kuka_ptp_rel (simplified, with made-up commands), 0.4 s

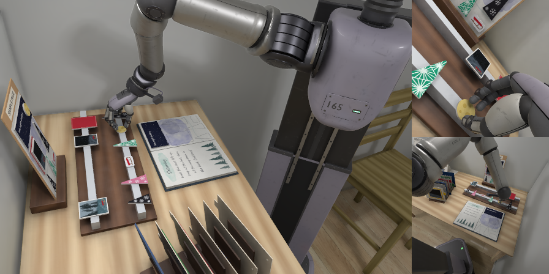R joints 127 56 -70 110 -53 57 41, 104 -565 51, 0 -1 -100, 64 -77 1, 16, tips 13 25 105, 20 54 106, 5 54 105, -8 34 55. Torso joints 837. Base. Camera 764 -127 623, -77 -20 -61, -33 94 11

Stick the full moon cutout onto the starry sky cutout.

PTP_REL {A1 -0.32, A2 1.08, A3 1.25, A4 -1.00, A5 0.48, A6 -0.78, A7 -0.74}
GRIP(14.5)
SET_thumb({thumb_x -0.2, thumb_y -1.1, thumb_z 0.8})
